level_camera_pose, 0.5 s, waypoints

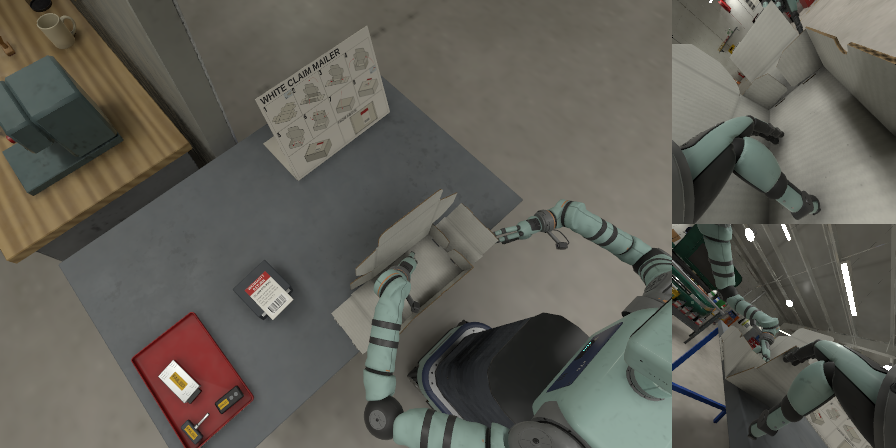R 475 1010 340, -70 69 -18, -67 -73 -18, 81, tips 13 -9 103, 18 87 105, 2 95 104. L 206 1074 260, 1 100 3, -54 4 -84, 81, tips 14 9 102, 18 -89 104, 3 -88 105. Base. Camera 1887, 0 93 36, 100 0 0
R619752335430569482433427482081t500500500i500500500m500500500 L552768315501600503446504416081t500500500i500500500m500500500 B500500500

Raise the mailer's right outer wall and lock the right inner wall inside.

R611751339451585480422447468081t500499500i500503499m501495502 L551772314501600501447501415071t500496501m502515502 B500499500
